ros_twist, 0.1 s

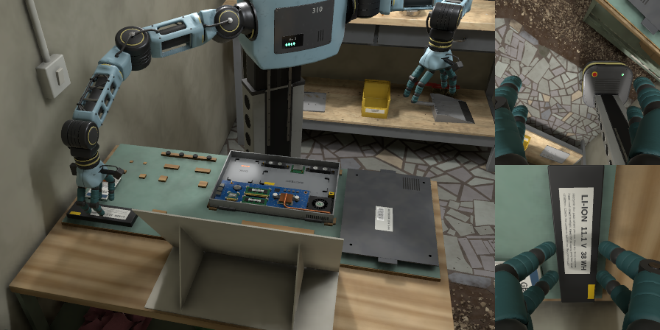R 333 -698 60, 0 0 -100, 82 -57 0, 43, tips 19 -29 131, 19 30 131, -19 30 131, -19 -30 131. L 415 268 219, 0 0 -100, 0 -100 0, 112, tips 19 66 131, 19 -66 131, -19 -66 131, -19 66 131. Base. Camera 1407 -665 925, -75 27 -60, 36 93 -3

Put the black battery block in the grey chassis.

right_twist: {linear: {x: -0.002, y: -0.004, z: -0.039}, angular: {x: 0.00, y: 0.00, z: 0.00}}
right_gripper: {position: 0.044}
right_thumb: {thumb_x: 0.000, thumb_y: 0.000, thumb_z: 0.000}
right_index: {index_x: 0.000, index_y: 0.000, index_z: 0.000}
right_middle: {middle_x: 0.000, middle_y: 0.000, middle_z: 0.000}
right_ring: {ring_x: 0.000, ring_y: 0.000, ring_z: 0.000}
left_twist: {linear: {x: 0.000, y: 0.000, z: 0.000}, angular: {x: 0.00, y: 0.00, z: 0.00}}
left_gripper: {position: 0.112}
left_thumb: {thumb_x: 0.000, thumb_y: 0.000, thumb_z: 0.000}
left_index: {index_x: 0.000, index_y: 0.000, index_z: 0.000}
left_middle: {middle_x: 0.000, middle_y: 0.000, middle_z: 0.000}
left_ring: {ring_x: 0.000, ring_y: 0.000, ring_z: 0.000}
cmd_vel: {linear: {x: 0.000, y: 0.000}, angular: {z: 0.00}}
